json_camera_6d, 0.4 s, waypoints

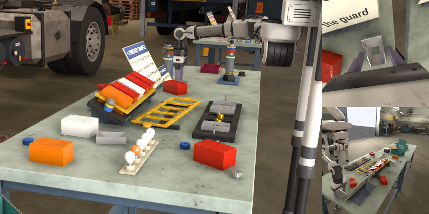R 85 -126 2090, -5 97 25, 24 -24 94, 68. Base. Camera 427, 4 -97 -25
{"arm": {"position": [0.085, -0.126, 2.090], "rotation": [-0.970, -0.109, 0.220, 0.240, -0.235, 0.942], "gripper": 0.068}, "base": [0.000, 0.000, 0.000]}

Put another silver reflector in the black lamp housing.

{"arm": {"position": [0.085, -0.122, 2.091], "rotation": [-0.969, -0.110, 0.220, 0.240, -0.236, 0.942], "gripper": 0.046}, "base": [0.000, 0.000, 0.000]}
